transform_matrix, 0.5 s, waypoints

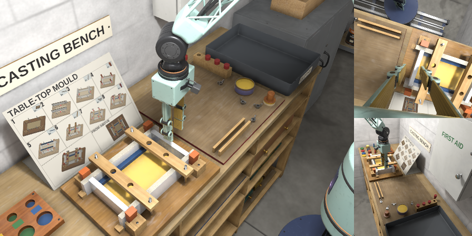R 628 367 149, 1 1 -100, -16 99 0, 52. Camera 85 977 996, 47 -54 -70, -76 -65 0
matrix: -0.988 -0.156 0.008 0.628 -0.156 0.988 0.006 0.367 -0.009 0.005 -1.000 0.149; gripper: 0.052

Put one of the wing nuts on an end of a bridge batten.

matrix: -0.755 -0.655 0.004 0.609 -0.655 0.755 -0.001 0.175 -0.003 -0.004 -1.000 0.141
